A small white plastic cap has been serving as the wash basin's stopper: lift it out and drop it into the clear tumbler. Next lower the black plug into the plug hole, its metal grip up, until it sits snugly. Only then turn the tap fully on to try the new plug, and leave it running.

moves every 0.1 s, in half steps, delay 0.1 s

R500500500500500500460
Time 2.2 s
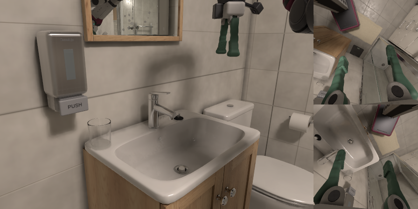C516 R549510411500600500499500400100e591436448 L545511269500600500499500400100e589437233

R497506506497506497460
R493516515492514491460
R485532528485528487500
R479550542479544484500
R479568551479554487460
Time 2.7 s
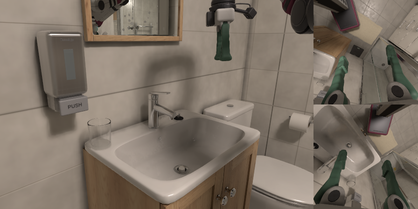C516 R546517416508599487477490403085e589448456 L545511269500600500499500400100e589437233

R479582553482562490462
R481590549486566494500e523612539
R485594542492568497500e529618530
R484596535494570497500e531614518
R484598532497570497500e531608506
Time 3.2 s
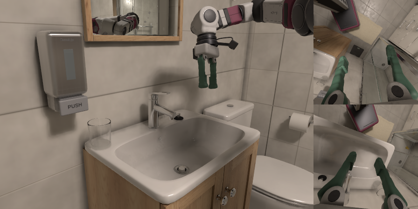C516 R541542429501595470424481438047e595480466 L545511269500600500499500400100e589437233

R485602528497568497500
R488602525496568496500
R491602525497568494500
R494602523497568494500
R493602521496568493500
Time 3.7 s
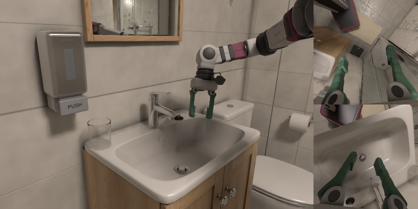C516 R538571436486594470401485499047e603508461 L545510269500600500499500400100e589437233

R491602522496568493500
R484600524496570493500
R477598528496570493500
R470592526497566491500
R466580525500560489500
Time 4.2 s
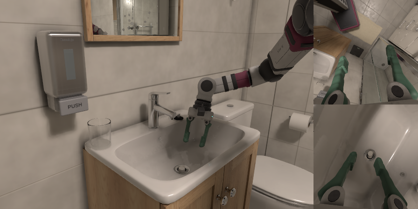C516 R533600443477595478420495560047e602529450 L545510269500600500499500400100e589437233

R468558522502546490500
R477534514503528492500
R486516508502516493500
R491508505501508496500
R496504501501504499500
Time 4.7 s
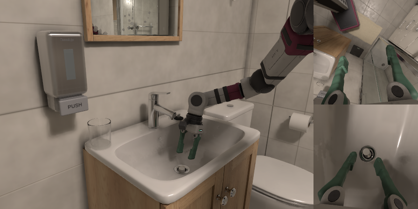C516 R528610446480597484439500579047e594535445 L545511269500600500499500400100e589437233

R499502501
hold
hold
R499500499
R499508499
R497520497
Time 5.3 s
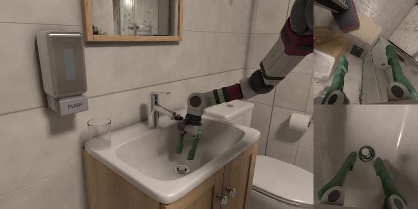C516 R527611446480597484439500580047e593536444 L545511269500600500499500400100e589437233

R494532497
R492538494
R493542493
R493540493
R496530496
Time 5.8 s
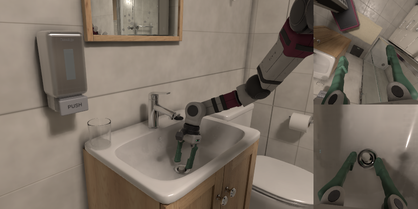C516 R526621444480597484439500579047e587540439 L545511269500600500499500400100e589437233

R497518497
R499510499
hold
hold
R501500501500500500460
R500500503500500500460
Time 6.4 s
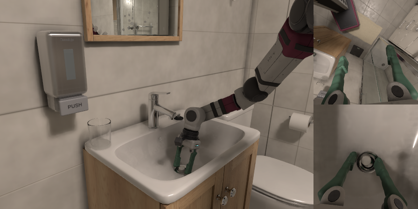C516 R525624444479597484439500579047e586541437 L545511269500600500499500400100e589437233

R499500501500500500460
hold
hold
R500500500500500500460
R500500500500500500464
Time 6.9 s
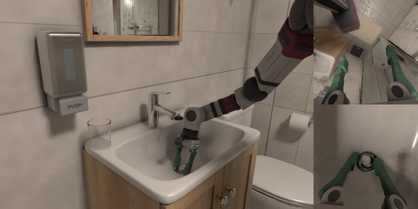C516 R525624444480597484439500579032e585541437 L545511269500600500499500400100e589437233

hold
hold
hold
hold
hold
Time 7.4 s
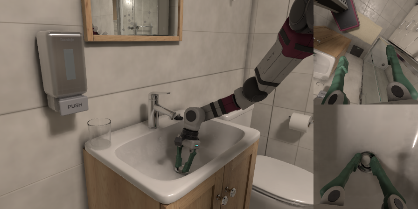C516 R525624444480597484439500579024e585541437 L545511269500600500499500400100e589437233

R501486499
R501470499
R496452490500502503500
R488438479500504508500
R468432461501508516500
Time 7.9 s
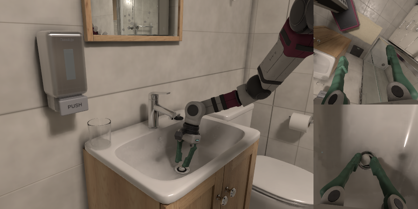C516 R524614442476596485441497581024e591538441 L545511269500600500499500400100e589437233

R450434448501510521500
R434434452500510523500
R427434465498510521500
R421432479497510520500
R421430487495510518500
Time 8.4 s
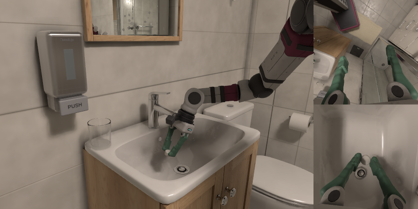C516 R506595431456589489451487586024e589538441 L545511269500600500499500400100e589437233

R422428494495510518500
R424428499494510517500
R425428503493510515500
R425428506493508515500
R422428508491508514500
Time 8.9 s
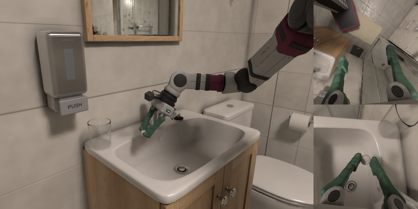C516 R485575431443581488461486591024e576533443 L545511269500600500499500400100e589437233

R419430508490510513500
R418438507487512512500
R416448506486512511500
R419466506486510508500
R431482503487508507500
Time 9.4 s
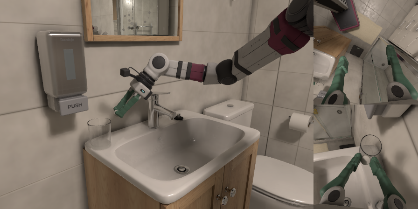C516 R462559432434573483471496596024e557525440 L545511269500600500499500400100e589437233

R452496502491506505500
R473502501496504501500
R489504500499504501500
R494502500499502501500
R496502501
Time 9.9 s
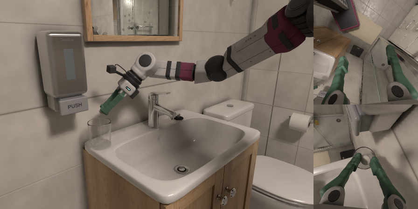C516 R454559432432571482475500597024e551523436 L545511269500600500499500400100e589437233

hold
hold
hold
hold
R493506498
R486514497
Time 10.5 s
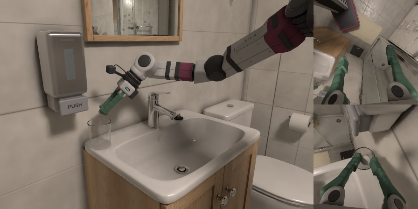C516 R453559432432571482475500597024e549522435 L545511269500600500499500400100e589437233

R482522493
R482530493
R489526497
R496520499500502500511
R499510501
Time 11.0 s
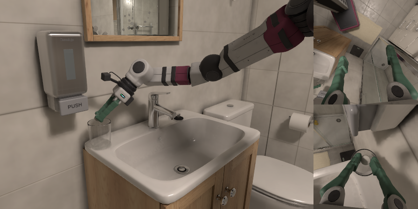C516 R449566431432571482475500597024e545522431 L545511269500600500499500400100e589437233

hold
hold
hold
hold
hold
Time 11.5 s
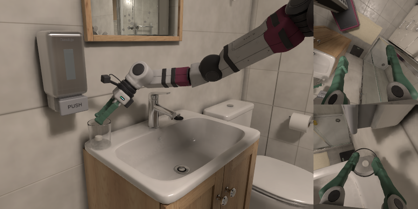C516 R449567431432571482475500597035e545522430 L545511269500600500499500400100e589437233

hold
R504486501
R510472504500500500495
R524460516500502497500
R538454530499506496500
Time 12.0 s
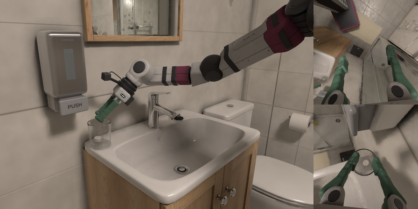C516 R450563432432571483475500597035e548522434 L545511269500600500499500400100e589437233

R553458549497510494500
R565464565495512491500
R568464571493514490500
R567464572495516489500
R567464572496516490500
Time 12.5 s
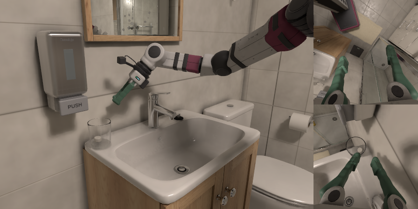C516 R466551448435575488487505599030e562517449 L545511269500600500499500400100e589437233

R568464571496516490500
R569468572497516489500
R571472573496518487500
R572478572496518487500
R575488572499518487500
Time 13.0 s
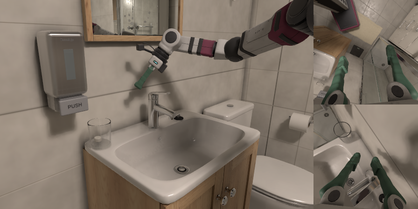C516 R485543468442581496504508600030e576504461 L545511269500600500499500400100e589437233

R576500571499520487500
R578512567497522486500
R577530562499524484500
R575544558500524486500
R570558552502522487500
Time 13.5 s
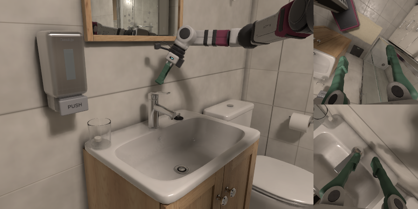C516 R507546487453588505526508596030e589496465 L546511269500600500499500400100e589437233

R566566545502520487500
R563574539500520486500
R557576534502520487500
R549570525503518489500
R541558519503514492500
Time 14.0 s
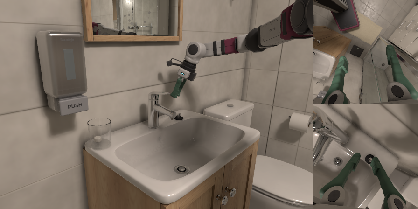C516 R524566498466593514544503590030e594503463 L545511269500600500499500400100e589437233

R527538513501508496500
R514522506500506497500
R506512503
R503506503501502499500
hold
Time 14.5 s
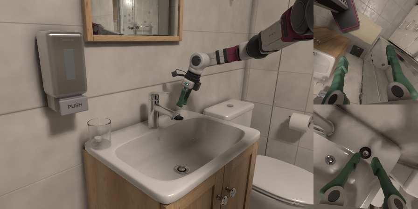C516 R529574501470594517550500586030e595506462 L545511269500600500499500400100e589437233

R501502499
hold
hold
hold
R497510503
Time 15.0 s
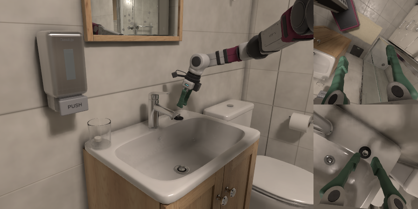C516 R529574501470594517551500586030e595506462 L545511269500600500499500400100e589437233

R493524504
R490534504
R489536505
R491532505
R493528504
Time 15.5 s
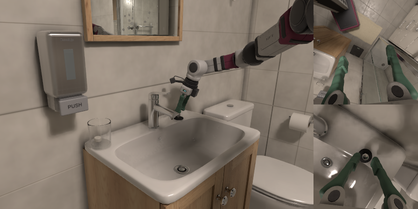C516 R527583503470594517551500586030e589513459 L545511269500600500499500400100e589437233

R496524501
R496518501
R497510503
hold
hold
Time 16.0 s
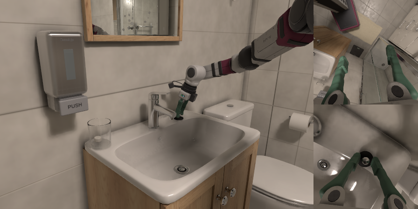C516 R526587503470594517551500586030e586516458 L545511269500600500499500400100e589437233

R501500499500500500470
hold
R500500500
hold
hold
hold
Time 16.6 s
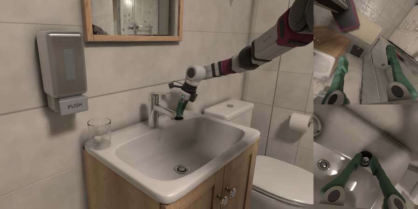C516 R526587503470594517551500586020e586516458 L545511269500600500499500400100e589437233

hold
hold
hold
hold
R503486497
R506470494
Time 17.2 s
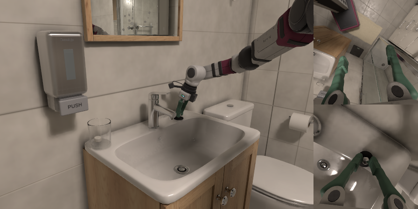C516 R526586503470594517551500586019e587515458 L545511269500600500499500400100e589437233

R513454488501498501500
R519448471503496503500
R521474438504492507500
R517508411505488509500
R516528401505486509500
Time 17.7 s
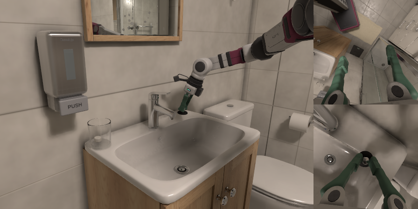C516 R531579490465591520546498589019e602506462 L546511269500600500499500400100e589437233

R516540401504488507500
R517548406501490504500
R517550408501492501500
R517554411499494499500
R511556414497496497500
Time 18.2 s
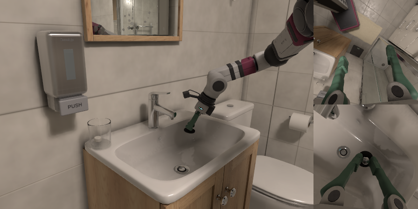C516 R536592465460590520538497592019e612516457 L545511269500600500499500400100e589437233

R504562418496498496500
R496566424495500491500
R486562442493500490500
R478554460492502491500
R481538477493502493500
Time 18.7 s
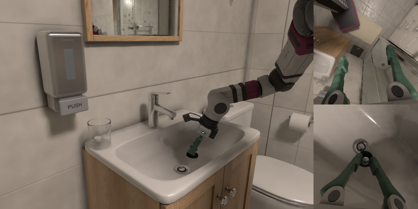C516 R534609447466593515538499593019e608536443 L545511269500600500499500400100e589437233

R486522491496502496500
R492510497
R494504497
R499502499
R500502500
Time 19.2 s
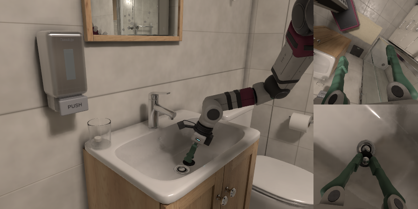C516 R531613445468594514539500592019e605539440 L545511269500600500499500400100e589437233

R500500500499500499500
hold
hold
hold
R490508504
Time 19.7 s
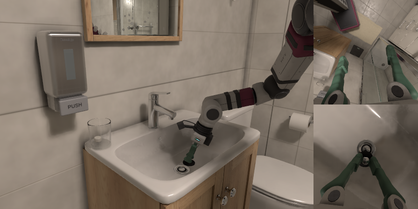C516 R531613445469594513539500592019e604539440 L545511269500600500499500400100e589437233

R480516508
R474524511
R473528512
R481526510
R493524504
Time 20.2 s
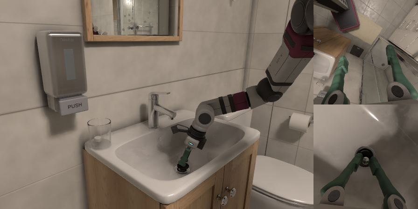C516 R525619448469594513539500592019e597541437 L545511269500600500499500400100e589437233

R499518501501500501500
R501514499
hold
hold
hold
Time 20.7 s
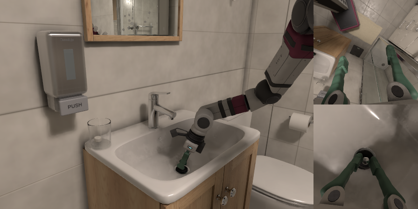C516 R525622448468594514539500592019e595542436 L546511269500600500499500400100e589437233

R501504499
R501502499499500499513
hold
hold
hold
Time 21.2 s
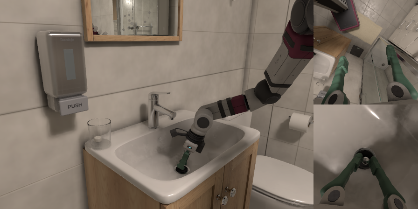C516 R525622448469594513539500592026e596542436 L545511269500600500499500400100e589437233

hold
R500498500
hold
hold
hold
R501488499
